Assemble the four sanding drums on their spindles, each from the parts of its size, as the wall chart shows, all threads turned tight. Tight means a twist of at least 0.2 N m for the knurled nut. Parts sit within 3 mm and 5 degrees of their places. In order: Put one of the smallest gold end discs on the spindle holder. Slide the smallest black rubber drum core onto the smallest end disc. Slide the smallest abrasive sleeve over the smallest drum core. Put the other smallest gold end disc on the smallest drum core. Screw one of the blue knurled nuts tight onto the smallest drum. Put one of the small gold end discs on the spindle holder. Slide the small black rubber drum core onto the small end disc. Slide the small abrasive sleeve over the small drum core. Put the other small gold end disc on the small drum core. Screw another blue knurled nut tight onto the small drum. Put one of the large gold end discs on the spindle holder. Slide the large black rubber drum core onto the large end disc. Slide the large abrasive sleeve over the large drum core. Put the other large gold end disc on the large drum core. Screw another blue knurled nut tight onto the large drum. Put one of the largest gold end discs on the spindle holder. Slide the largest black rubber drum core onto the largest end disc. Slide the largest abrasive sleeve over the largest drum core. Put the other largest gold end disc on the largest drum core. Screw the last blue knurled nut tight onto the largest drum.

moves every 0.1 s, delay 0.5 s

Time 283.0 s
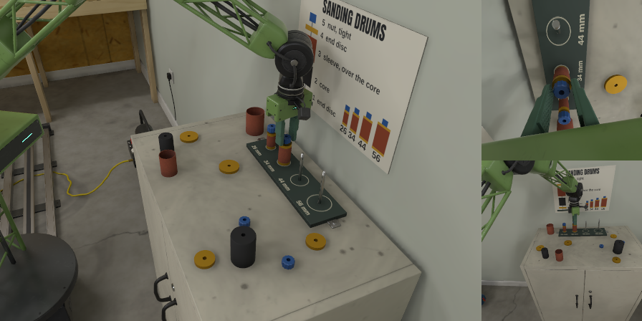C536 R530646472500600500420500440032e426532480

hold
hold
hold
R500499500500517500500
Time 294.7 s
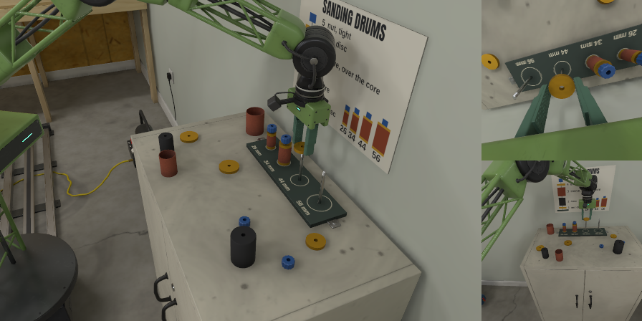C536 R539638453500600500459500591043e430539469

hold
R500501500
R500503500
R500504500
R500505500
R500505500
R500506500
R500504500
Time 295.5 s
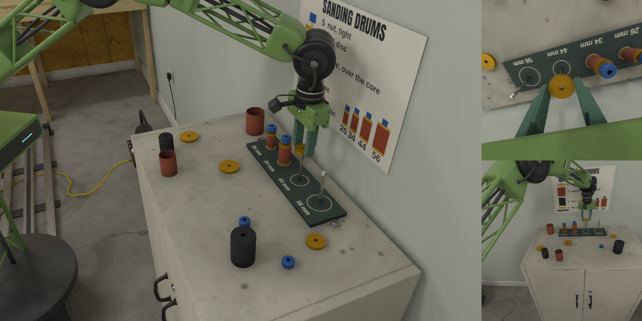C536 R539639453500600500459500591043e430539469

hold
hold
R500511500
R500523500
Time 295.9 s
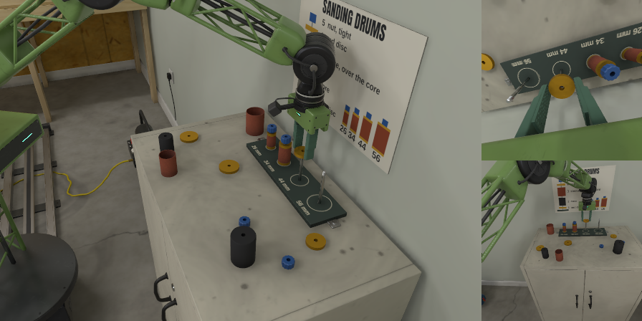C536 R539641453500600500459500591043e431540469

R500533500
R500535500
R500531500
R500522500
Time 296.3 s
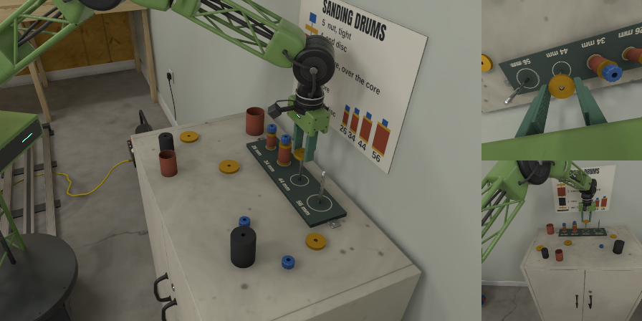C536 R539642453500600500459500591043e431541469

R500510500
R500505500500500500510
R500502500
hold
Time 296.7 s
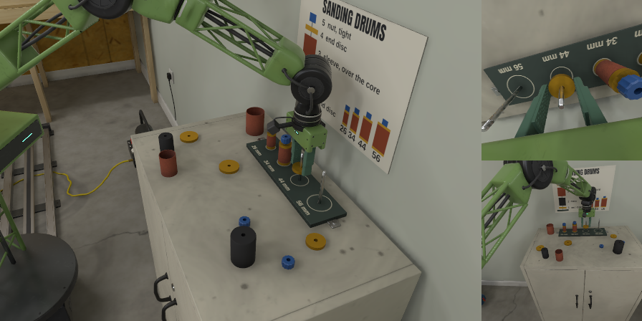C536 R539657453500600500459500591043e435547468

R500501500
hold
hold
hold
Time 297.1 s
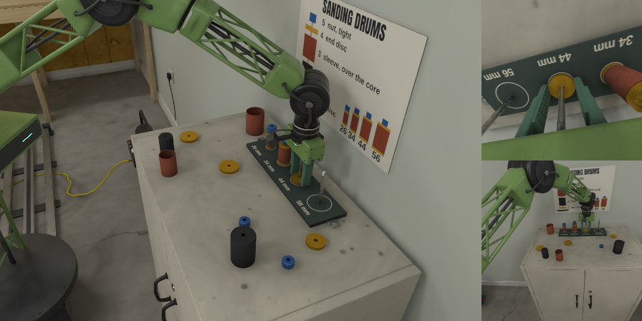C536 R539661453500600500459500591049e436548468

R500489500
R500476500
R498462501
R496453502
